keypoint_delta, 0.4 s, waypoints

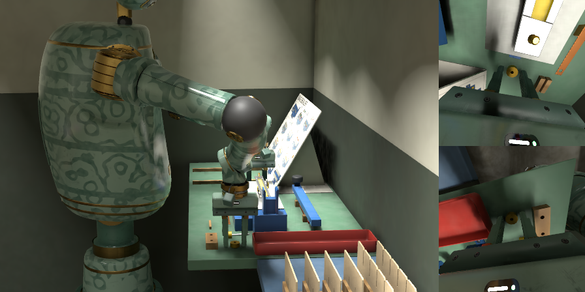R 31 588 1586, -1 100 0, -100 -1 -4, 34. L 110 580 2036, 0 100 1, -100 0 -4, 34. Base. Camera 1425, 0 21 98, 100 1 0

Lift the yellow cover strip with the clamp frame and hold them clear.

R499500500502500500502500499 L502422490505500502496500502 B500500500
